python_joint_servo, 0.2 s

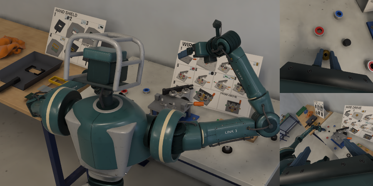R joints 90 62 -25 115 -63 92 28, 347 -203 485, 43 69 -58, 71 -66 -25, 110. L joints 44 51 -46 84 -109 58 -15, 587 300 27, 48 -32 -82, -56 -83 -1, 21. Torso joints 379. Base. Camera -995 -629 1268, 74 37 -56, 41 -91 -6
right.servo_j([1.573, 1.083, -0.442, 2.012, -1.091, 1.603, 0.495])
right.gripper.move(0.110)
left.servo_j([0.766, 0.893, -0.800, 1.475, -1.910, 1.011, -0.254])
left.gripper.move(0.021)
torso.move(0.379)
base.move(0.000, 0.000, 0.000)

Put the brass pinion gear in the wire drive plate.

right.servo_j([1.573, 1.084, -0.440, 2.012, -1.090, 1.603, 0.495])
left.servo_j([0.790, 0.905, -0.796, 1.523, -1.923, 1.049, -0.198])
left.gripper.move(0.000)
